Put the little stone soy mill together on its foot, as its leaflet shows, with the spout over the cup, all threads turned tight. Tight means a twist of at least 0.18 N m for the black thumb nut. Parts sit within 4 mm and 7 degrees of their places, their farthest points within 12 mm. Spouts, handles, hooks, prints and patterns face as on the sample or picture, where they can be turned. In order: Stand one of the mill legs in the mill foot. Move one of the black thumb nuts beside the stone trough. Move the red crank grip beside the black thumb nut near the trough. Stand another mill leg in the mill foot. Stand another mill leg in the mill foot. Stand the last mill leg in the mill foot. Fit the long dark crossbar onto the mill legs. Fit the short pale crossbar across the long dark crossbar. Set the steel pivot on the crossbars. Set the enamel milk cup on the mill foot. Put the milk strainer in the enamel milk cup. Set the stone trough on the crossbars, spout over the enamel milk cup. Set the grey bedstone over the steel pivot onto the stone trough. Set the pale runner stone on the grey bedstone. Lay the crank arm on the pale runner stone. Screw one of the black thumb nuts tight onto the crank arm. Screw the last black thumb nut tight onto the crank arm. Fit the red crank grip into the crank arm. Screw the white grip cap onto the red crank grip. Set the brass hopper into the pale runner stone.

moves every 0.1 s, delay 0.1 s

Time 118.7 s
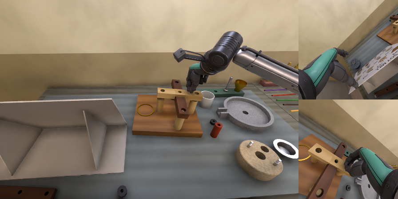C539 R545575357499600501505499600000t515542623i523553624m506556625r491540565l479539559e608547279 L409514311500600500490500401096t515512623i524395624m506394625r490460566l479461560e381536250 E496529

R501509500t501491502r500500501
R497509499t501490503i502510503
R494508499t500489503i502510503e497499503
R491508499i502511503
R490509498t501490502i502510503
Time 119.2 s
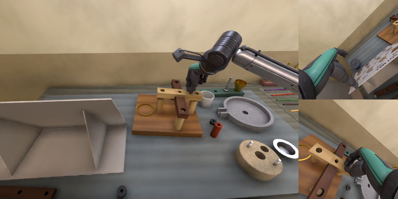C539 R544575357499600501506499600002t514539624i523555625m506557625r490540566l479539559e608546280 L409514311500600500490500401096t515512623i524395624m506394625r490460566l479461560e380536250 E496529

R490509498
R491509498t503492502
hold
Rt501503500
Rt500506498i502506501
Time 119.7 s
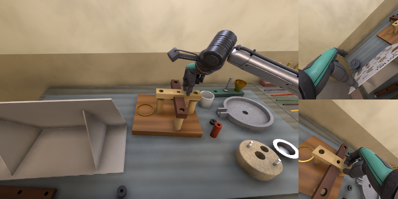C539 R541575357499600502506499600013t516530626i524559626m506557625r490540566l479539559e606546281 L409514311500600500490500401096t515512623i524395624m506394625r490460566l479461560e380536250 E496529

Rt499507498i502505501
hold
hold
R499507500499500500500t499503499i501504501
R500503500500500500500i501503501
R500500500t499504499i501502501
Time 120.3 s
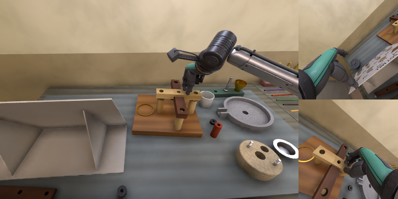C539 R541575356499600502506498600008t515535625i524559626m506557625r490540566l479539559e607546281 L409514311500600500490500401096t515512623i524395624m506394625r490460566l479461560e381536250 E496529

R500496500t500499500i501505501m500504500
R500492501t500492500i501511500m500509500
R500489500t500485501i499512499m500514500
R500489500t500482500i499513499m500517500
R500490500t500484500i499511499m500514500
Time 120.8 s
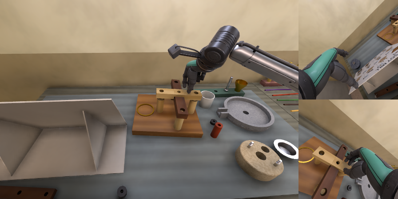C539 R541572356499600502506498600022t515530624i525569626m506565625r490540566l479539559e606545281 L409514311500600500490500401096t515512623i524395624m506394625r490460566l479461560e381536249 E496529

R500494500m500509500
hold
hold
hold
hold
hold
